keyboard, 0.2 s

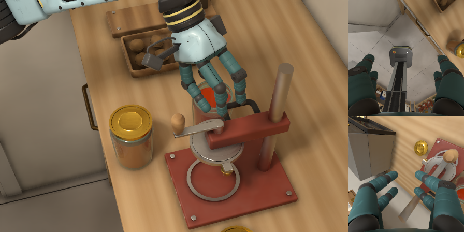R 73 649 545, 40 80 -45, -48 60 64, 30, tips 19 -22 131, 19 24 131, -19 24 131, -19 -24 131. L -348 608 833, 0 100 0, 87 0 -48, 112, tips 19 66 131, 19 -66 131, -19 -66 131, -19 66 131. Camera 954, 0 78 62, 100 0 0

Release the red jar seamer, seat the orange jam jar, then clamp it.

R> d8 f28 w37 q1 l7 x10 index 0 -2 0 middle 0 -2 0 ring 0 2 0
